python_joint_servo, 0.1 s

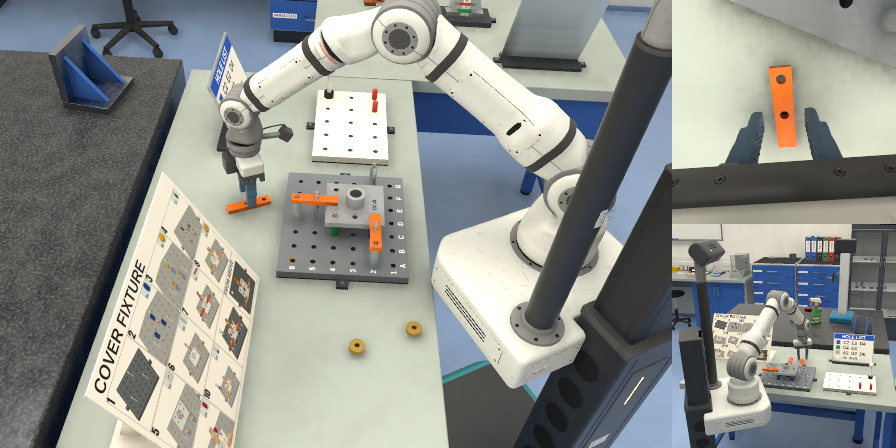R joints -47 51 82 0 47 -41, 494 459 886, 0 0 -100, -100 5 0, 40. Torso joints 543. Base. Camera -497 772 1816, 63 -34 -70, -44 -90 4
arm.servo_j([-0.812, 0.893, 1.431, 0.003, 0.815, -0.710])
arm.gripper.move(0.040)
torso.move(0.543)
base.move(0.000, 0.000, 0.000)

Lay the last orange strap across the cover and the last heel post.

arm.servo_j([-0.813, 0.899, 1.432, 0.003, 0.808, -0.708])
